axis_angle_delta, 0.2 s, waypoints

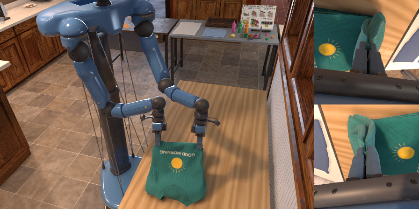R 486 -70 1042, 23 -29 -93, -58 72 -37, 8. L 659 70 1043, 23 -29 -93, 58 -72 37, 8. Base. Camera 1269 -726 2034, -62 53 -58, 67 74 -4

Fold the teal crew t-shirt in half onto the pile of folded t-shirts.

right position: -1.1 1.3 -1.4; rotation: 0.76 0.64 0.07 1.0; gripper: 0.7
left position: -1.1 1.3 -1.4; rotation: 0.71 0.71 0.02 1.0; gripper: 0.7
base: 0.0 0.0 0.0
